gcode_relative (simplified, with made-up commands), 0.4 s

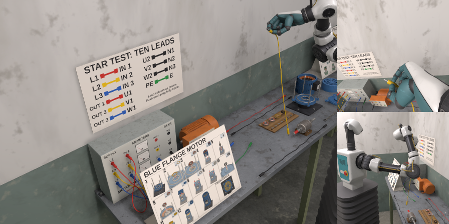R 416 -287 584, 63 44 -63, 65 -75 12, 0, tips 18 36 106, 19 55 109, 7 45 63, -10 43 55, -22 42 51. Base. Camera 474 1017 1004, 26 -81 -52, -96 -25 -9

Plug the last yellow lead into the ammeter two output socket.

G91 G1 X-18.2 Y19.9 Z0.0 A0.0 B-0.8 C2.1 S0.2
M100 (thumb) -1.9 -8.8 6.6
M100 (index) -2.5 6.1 6.6
M100 (middle) 0.0 0.0 -1.1
